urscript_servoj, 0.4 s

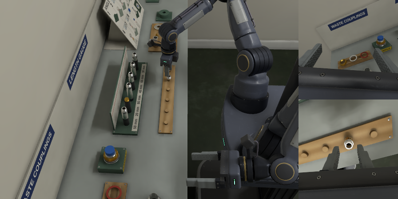R joints 61 41 64 109 -64 68 -134, 416 -318 74, 0 0 -100, -23 -97 0, 37. L joints 59 -31 -5 144 85 60 25, 322 342 322, 98 -7 -21, -15 -89 -43, 110. Torso joints 494. Base. Camera 374 743 1047, 9 -66 -74, -100 -8 -5
servoj([1.0574, 0.7240, 1.1127, 1.9091, -1.1222, 1.1797, -2.3410]) # right
rq_move(169) # right
servoj([1.0347, -0.5466, -0.0890, 2.5111, 1.4923, 1.0415, 0.4283]) # left
rq_move(0) # left
set_torso([0.494])
set_base([0.000, 0.000, 0.0000])

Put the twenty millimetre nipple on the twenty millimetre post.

servoj([1.0635, 0.7260, 1.1147, 1.9189, -1.1266, 1.1751, -2.3680]) # right
